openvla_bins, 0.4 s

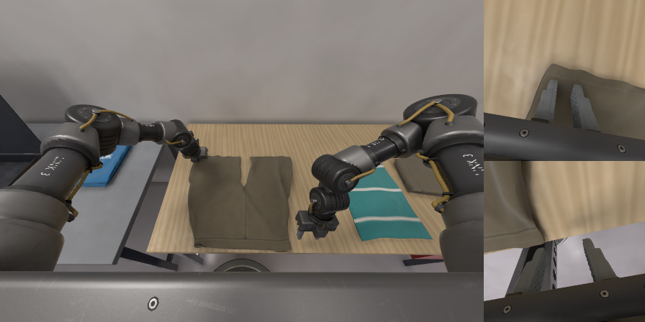R 232 261 565, 0 77 64, 100 0 0, 50. L -221 -17 860, -1 23 97, 100 0 1, 20. Base. Head 0 52. Camera 1498, 0 -62 -79

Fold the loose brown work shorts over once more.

128 128 128 128 128 128 116 128 133 135 128 128 128 47 128 128 128 128 128
